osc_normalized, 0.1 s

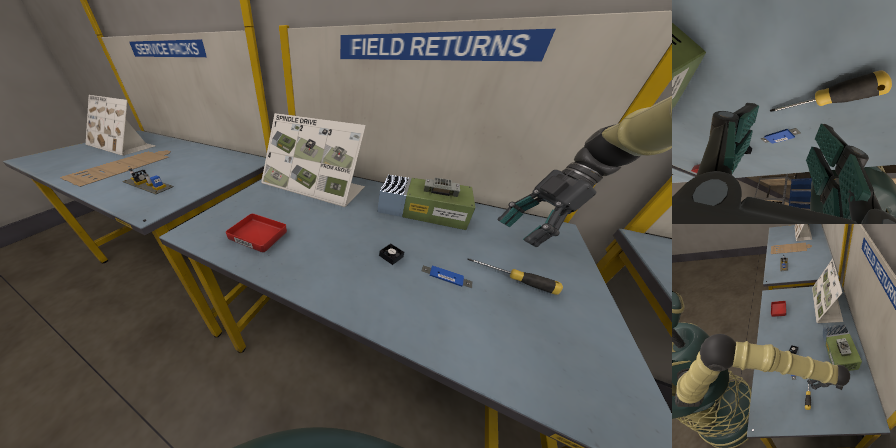R 717 -275 120, -24 45 -86, -87 -49 -1, 69. Base. Camera 134 26 476, 77 24 -59, 30 -95 0

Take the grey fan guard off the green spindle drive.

[0.087, 0.067, 0.037, -0.059, -0.065, 0.266, -0.24, 0.000, 0.000, 0.000]
